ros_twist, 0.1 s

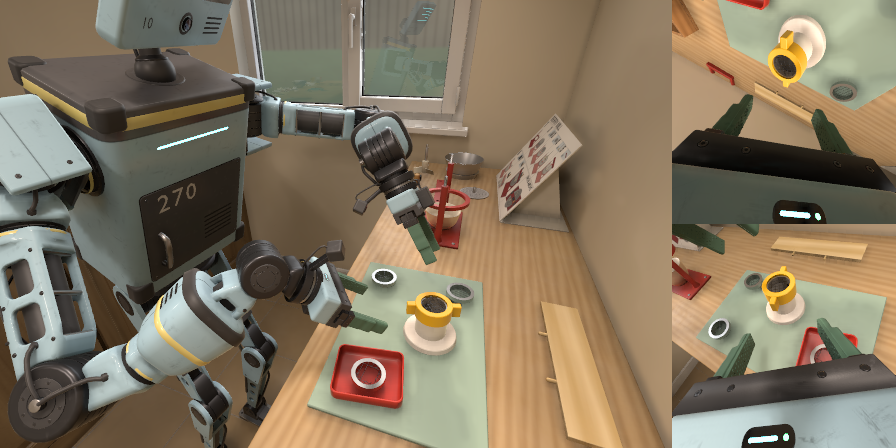R 530 -27 121, 58 57 -58, 70 -71 -1, 88. L 597 102 181, 59 -19 -78, -14 93 -34, 83. Base. Camera 707 -431 537, -44 75 -49, 87 50 -3

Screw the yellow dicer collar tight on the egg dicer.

right_twist: {linear: {x: -0.012, y: -0.015, z: 0.014}, angular: {x: 0.00, y: 0.00, z: 0.00}}
right_gripper: {position: 0.088}
left_twist: {linear: {x: -0.045, y: 0.045, z: 0.069}, angular: {x: -0.24, y: -0.77, z: -0.02}}
left_gripper: {position: 0.083}
cmd_vel: {linear: {x: 0.000, y: 0.000}, angular: {z: 0.00}}
